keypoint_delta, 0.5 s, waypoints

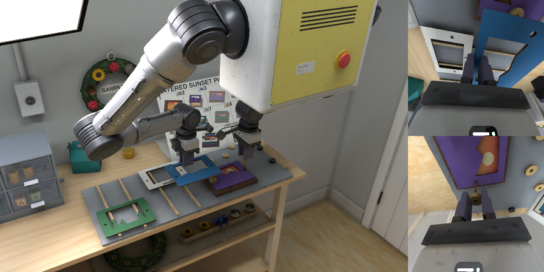R 158 707 1074, 0 100 0, -48 0 88, 22. L -54 706 1026, -1 100 0, 48 0 -88, 13. Base. Camera 814, 1 51 86, 100 -1 0

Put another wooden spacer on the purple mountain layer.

R500512499489500521511500483 L500499501494500510505500488 B500500501
